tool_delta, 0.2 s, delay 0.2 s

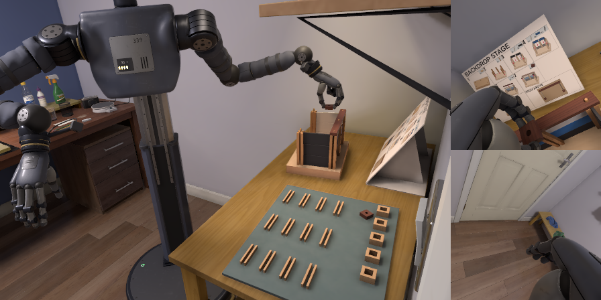R -467 412 640, 0 100 0, 12 0 -99, 96, tips 15 -12 123, 21 106 124, 4 106 125, -13 107 122, -28 104 102. L 382 399 1212, 2 100 -1, -94 2 34, 24, tips 15 -26 124, 24 -65 125, 6 -65 125, -10 -43 56, -22 -41 51. Base. Camera 664, -4 42 91, 100 9 0

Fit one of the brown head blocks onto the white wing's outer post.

R500500500 L408544501500500501485t502484496i499508498m500507497r500500500l500500500
